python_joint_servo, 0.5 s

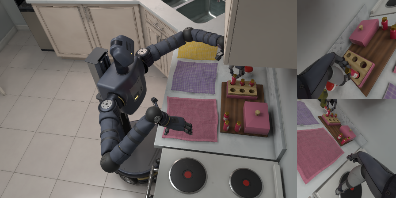R joints 95 60 -56 113 -85 90 -160, 469 -221 1082, 0 0 -100, 82 58 0, 96, tips 15 -12 123, 21 106 124, 4 106 125, -13 107 122, -28 104 102. L joints 102 52 -80 84 81 -76 23, 635 295 1033, 0 0 -100, -98 18 0, 13, tips 14 -33 124, 23 -62 125, 6 -60 125, -10 -43 56, -22 -42 51. Torso joints 572. Base. Camera 752 -866 2196, -35 54 -77, 90 42 -11
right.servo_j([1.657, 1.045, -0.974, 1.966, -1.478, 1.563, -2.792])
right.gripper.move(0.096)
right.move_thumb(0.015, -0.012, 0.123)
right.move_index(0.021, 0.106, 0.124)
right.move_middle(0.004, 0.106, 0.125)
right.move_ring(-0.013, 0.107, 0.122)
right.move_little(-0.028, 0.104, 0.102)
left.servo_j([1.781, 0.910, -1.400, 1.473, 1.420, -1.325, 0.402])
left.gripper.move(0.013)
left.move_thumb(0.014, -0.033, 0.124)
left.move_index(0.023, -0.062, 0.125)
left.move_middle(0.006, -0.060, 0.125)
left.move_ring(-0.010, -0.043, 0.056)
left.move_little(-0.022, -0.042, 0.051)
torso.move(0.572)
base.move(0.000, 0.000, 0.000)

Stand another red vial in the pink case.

left.servo_j([1.757, 0.922, -1.404, 1.494, 1.407, -1.302, 0.413])
left.gripper.move(0.000)
left.move_thumb(0.017, -0.051, 0.118)
left.move_index(0.022, -0.052, 0.122)
left.move_middle(0.006, -0.050, 0.121)
left.move_ring(-0.011, -0.042, 0.056)
left.move_little(-0.021, -0.041, 0.051)
